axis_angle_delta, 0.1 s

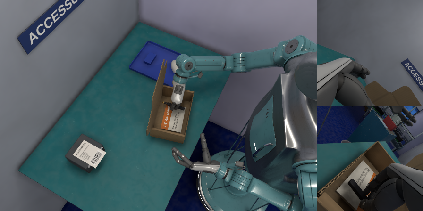R 472 -158 843, 12 0 -99, 6 100 0, 9, tips 15 32 124, 21 57 126, 4 56 125. L 399 96 1024, 60 -79 15, -80 -58 12, 96, tips 15 12 123, 21 -106 124, 4 -106 125. Base. Camera 478 452 1902, 6 -49 -87, -98 -17 3

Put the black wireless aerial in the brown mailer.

right position: 0.0 0.0 -1.2; rotation: -0.24 -0.97 -0.03 0.1; gripper: 0.0; thumb: 0.1 1.1 -0.3; index: 0.0 -0.7 -0.2; middle: 0.0 -0.5 -0.2
left position: 0.0 0.0 0.0
